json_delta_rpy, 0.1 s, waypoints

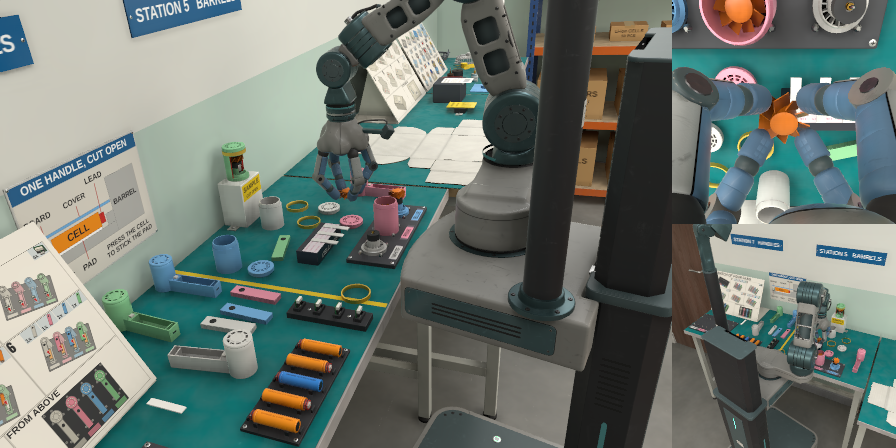R 407 -69 118, 0 0 -100, 56 83 0, 33, tips 0 -26 155, 26 0 155, 0 26 155, -26 0 155. Base. Camera -200 849 592, 51 -73 -45, -84 -54 -8

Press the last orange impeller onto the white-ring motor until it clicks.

{"arm": {"position": {"x": -65.1, "y": 30.8, "z": -17.7}, "rotation": {"roll": 0.1, "pitch": 0.5, "yaw": -0.1}, "grip": 0.12, "thumb": {"thumb_x": 0.0, "thumb_y": 14.3, "thumb_z": -7.0}, "index": {"index_x": -23.0, "index_y": 0.0, "index_z": -11.0}, "middle": {"middle_x": 0.0, "middle_y": -24.3, "middle_z": -13.1}, "ring": {"ring_x": 24.5, "ring_y": 0.0, "ring_z": -13.2}}, "base": {"forward": -0.2, "left": 0.0, "turn_left": 0.0}}
